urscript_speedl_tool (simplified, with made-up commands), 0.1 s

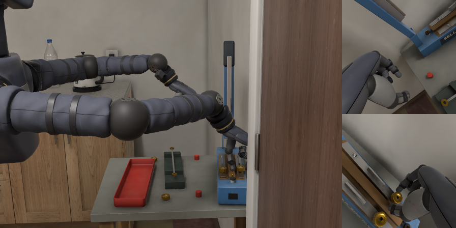R 193 444 1129, -4 100 -1, 98 4 19, 16, tips 16 26 125, 15 67 125, 6 45 63, -10 43 56, -22 42 51. L 50 373 1458, 0 100 0, -99 0 10, 19, tips 15 -23 125, 15 -70 126, 6 -43 74, -10 -41 66, -22 -39 59. Base. Camera 525, -1 24 97, 100 2 0

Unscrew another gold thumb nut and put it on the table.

right: speedl(in_tool([0.009, 0.003, 0.000, -0.02, 0.04, 2.15]), a=5)
right: rq_move(213)
right: set_thumb([0.000, 0.000, 0.000])
right: set_index([0.000, 0.000, 0.000])
right: set_middle([0.000, 0.000, 0.000])
right: set_ring([0.000, 0.000, 0.000])
right: set_little([0.000, 0.000, 0.000])
left: speedl(in_tool([0.000, 0.000, 0.000, 0.00, 0.00, 0.00]), a=5)
left: rq_move(205)
left: set_thumb([0.000, 0.000, 0.000])
left: set_index([0.000, 0.000, 0.000])
left: set_middle([0.000, 0.000, 0.000])
left: set_ring([0.000, 0.000, 0.000])
left: set_little([0.000, 0.000, 0.000])
set_base([0.000, 0.000, 0.00])
